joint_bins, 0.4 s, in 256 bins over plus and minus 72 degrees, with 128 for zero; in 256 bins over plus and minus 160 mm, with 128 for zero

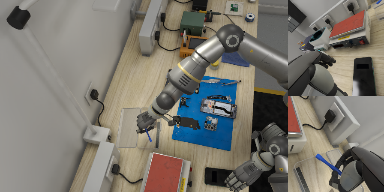R joints -2 133 7 88 100 -18 42, 786 -443 66, 0 1 -100, 98 -19 0, 0, tips 15 32 90, 16 50 90, 5 38 54, -9 35 48, -18 35 44. L joints 121 7 -75 118 46 -115 94, 607 -96 122, 0 0 -100, -100 0 0, 81, tips 13 10 103, 18 -89 104, 3 -89 105, -11 -90 102, -24 -88 86. Torso joints 70. Camera 936 -30 1071, -19 -48 -85, -86 50 -9

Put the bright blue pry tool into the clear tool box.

119 126 131 128 108 132 144 0 128 129 127 128 128 128 128 128 128 128 128 128 128 128 128 128 128 128 128 128 128 128 255 128 128 128 128 128 128 128 128 128 128 128 128 128 128 128 127
